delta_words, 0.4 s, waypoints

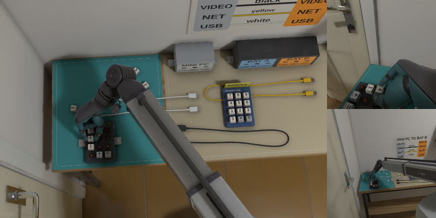R -215 1304 286, 4 76 -65, -100 0 -5, 1, tips 16 33 122, 15 65 123, 7 33 76, -9 30 68, -18 30 60. Base. Camera 1340, 1 96 28, 100 -1 0

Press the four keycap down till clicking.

R right 0 open 9t500493500i500504500m500502505r500500505l501501506
